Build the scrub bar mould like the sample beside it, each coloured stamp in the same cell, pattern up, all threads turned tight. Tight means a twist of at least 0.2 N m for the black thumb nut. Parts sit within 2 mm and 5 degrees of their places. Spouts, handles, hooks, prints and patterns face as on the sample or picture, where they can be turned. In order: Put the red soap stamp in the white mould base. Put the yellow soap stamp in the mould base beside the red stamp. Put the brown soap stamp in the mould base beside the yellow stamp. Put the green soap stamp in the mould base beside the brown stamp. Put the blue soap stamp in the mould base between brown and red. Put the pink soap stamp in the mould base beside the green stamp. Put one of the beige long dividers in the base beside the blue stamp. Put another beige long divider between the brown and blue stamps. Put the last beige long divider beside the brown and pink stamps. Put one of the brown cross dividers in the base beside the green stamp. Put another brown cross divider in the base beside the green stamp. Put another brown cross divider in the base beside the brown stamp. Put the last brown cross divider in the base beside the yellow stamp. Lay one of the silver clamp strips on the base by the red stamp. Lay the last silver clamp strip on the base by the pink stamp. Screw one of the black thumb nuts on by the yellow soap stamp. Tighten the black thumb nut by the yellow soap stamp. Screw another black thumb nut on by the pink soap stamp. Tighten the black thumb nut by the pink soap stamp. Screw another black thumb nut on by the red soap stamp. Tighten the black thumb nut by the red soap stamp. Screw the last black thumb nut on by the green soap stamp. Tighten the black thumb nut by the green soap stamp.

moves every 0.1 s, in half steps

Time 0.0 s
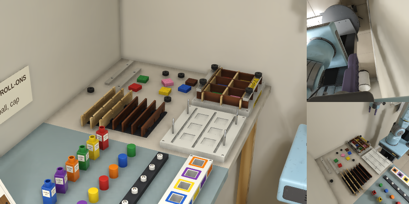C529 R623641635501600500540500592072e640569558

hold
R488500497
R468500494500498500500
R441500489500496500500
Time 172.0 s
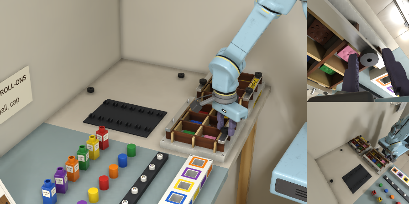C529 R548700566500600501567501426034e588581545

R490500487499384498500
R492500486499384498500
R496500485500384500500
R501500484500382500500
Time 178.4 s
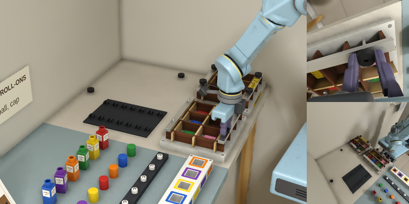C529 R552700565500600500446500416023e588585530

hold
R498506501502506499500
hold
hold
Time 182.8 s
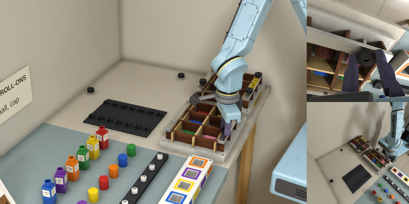C529 R550700566500600501519500402024e589584595

hold
hold
hold
hold
R501502502500526500500
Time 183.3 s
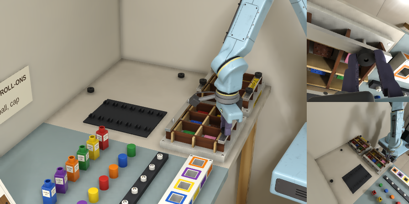C529 R550700566500600501520500402023e589584595

R506504501500556500500
R507504500500586500500
R509504498500606500500
R509504495500616500500
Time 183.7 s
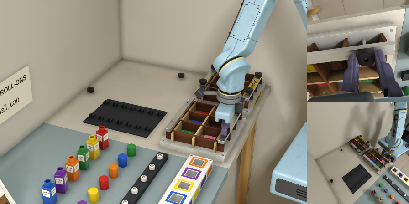C529 R552701565501600500455500411023e590582590

R508504494500618500500
R507504492501616502500
R505504491501616502500
R503504490500618500500
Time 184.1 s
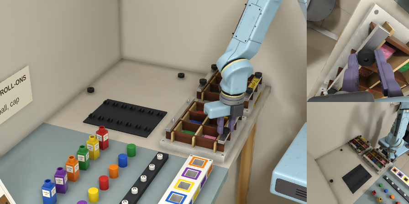C529 R553701564500600500403500475023e591579581

R501504489500620500500
R499504488500618500500
R497504490500618500500
R494504489500618500500
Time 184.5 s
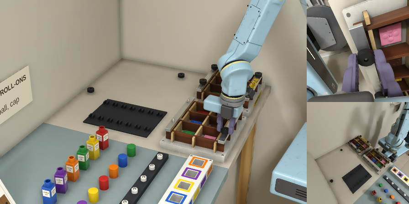C529 R553701561500600500418500558023e591578572

R493504490500618500500
R491504495499618498500
R489504496499618498500
R489504499499620498500
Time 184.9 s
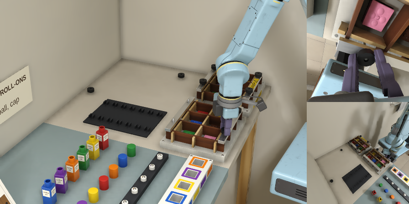C529 R550701560500600500491500600023e590578565

R490504500500618500500
R490504503500618500500e492506463
R491504505499616498500e492506463
R492504506499618498500e491506469
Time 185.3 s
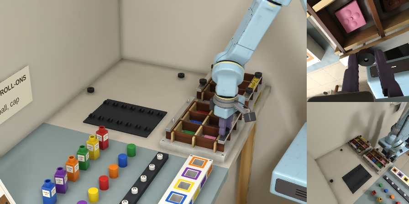C529 R548701561500600501570499571023e589579558

R493504508500616500500
R495504509500616500500
R497504510500618500500
R500504510500618500500
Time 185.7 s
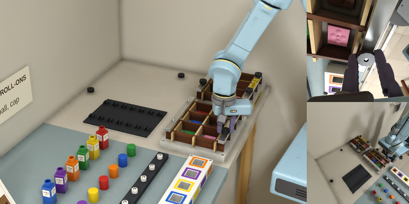C529 R547701563501600501600500493023e588580552

R502504509500616500500
R503504508500596500500
R502504506498574501500
R501504502500540500500
